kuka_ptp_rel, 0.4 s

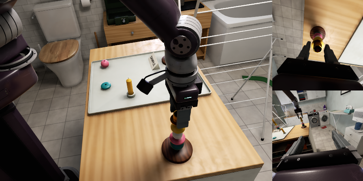R joints 86 59 27 120 -127 -69 158, 231 -238 182, 70 71 -7, 71 -70 2, 94. L joints 27 45 17 73 0 45 26, 493 410 163, 0 0 -100, -81 59 0, 47. Torso joints 835. Base. Camera 693 110 565, -58 49 -65, 70 70 -10

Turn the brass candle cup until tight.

L: PTP_REL {A1 0.02, A2 -0.14, A3 0.17, A4 -0.16, A5 0.18, A6 0.19, A7 46.94}
